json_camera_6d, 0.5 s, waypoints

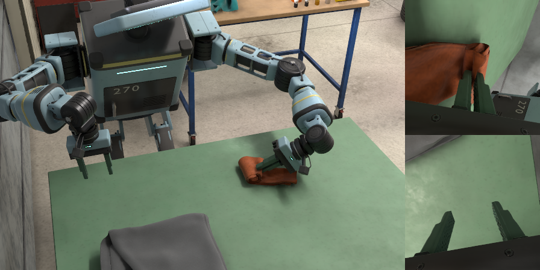R -290 101 1422, 11 80 59, -98 18 -6, 58. L 188 106 1649, -83 45 34, -56 -68 -47, 6. Base. Camera 1091, 0 -81 -59
{"right": {"position": [-0.290, 0.101, 1.422], "rotation": [0.155, 0.577, -0.802, -0.982, 0.179, -0.061], "gripper": 0.058}, "left": {"position": [0.188, 0.106, 1.649], "rotation": [-0.022, 0.578, -0.816, -0.558, -0.684, -0.469], "gripper": 0.006}, "base": [0.000, 0.000, 0.000]}

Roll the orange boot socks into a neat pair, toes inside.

{"right": {"position": [-0.291, 0.102, 1.422], "rotation": [0.155, 0.577, -0.802, -0.982, 0.179, -0.061], "gripper": 0.058}, "left": {"position": [0.198, 0.107, 1.649], "rotation": [0.023, 0.579, -0.815, -0.549, -0.674, -0.494], "gripper": 0.016}, "base": [0.000, 0.000, 0.000]}
